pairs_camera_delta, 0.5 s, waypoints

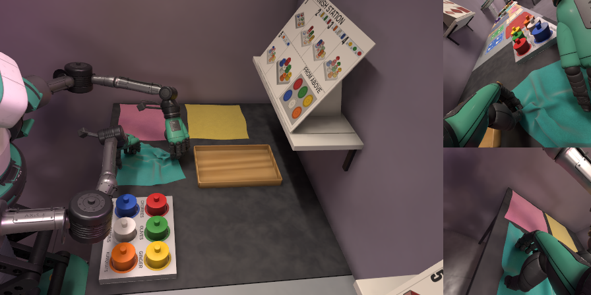R -350 38 1299, -9 75 66, 13 -65 75, 63, tips 15 8 124, 21 86 126, 4 86 125, -13 86 122, -28 89 109. L -178 26 1325, -8 76 64, -37 -62 69, 0, tips 16 -45 122, 21 -58 126, 4 -55 124, -12 -51 122, -28 -53 109. Base. Camera 1694, 10 -77 -64

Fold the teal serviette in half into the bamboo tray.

R: position x=-2 y=+11 z=+9 grip=+1 thumb thumb_x=+0 thumb_y=+0 thumb_z=+0 index index_x=+0 index_y=+0 index_z=+0 middle middle_x=+0 middle_y=+0 middle_z=+0 ring ring_x=+0 ring_y=-1 ring_z=+0 little little_x=+0 little_y=+0 little_z=+0 | L: grip=+1 thumb thumb_x=+1 thumb_y=-13 thumb_z=-5 index index_x=-1 index_y=+13 index_z=-5 middle middle_x=+0 middle_y=+4 middle_z=-2 ring ring_x=+0 ring_y=+0 ring_z=+0 little little_x=+0 little_y=+0 little_z=+0
